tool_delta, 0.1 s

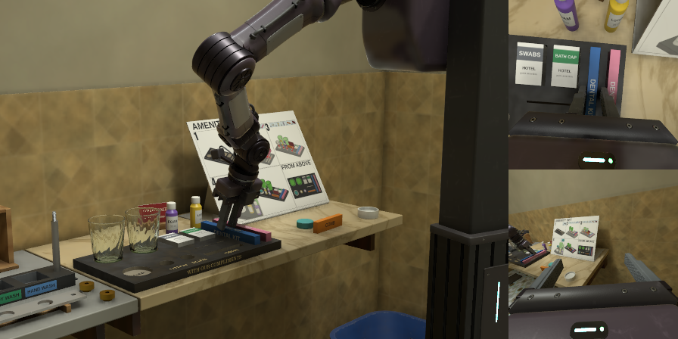R 591 250 1976, -95 7 29, 30 3 95, 110. L -64 439 1650, -28 93 26, 70 1 71, 25. Base. Camera 1290, 0 18 98, 100 0 0

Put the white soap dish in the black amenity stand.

R500500500 L504521476498499506500 B500500500
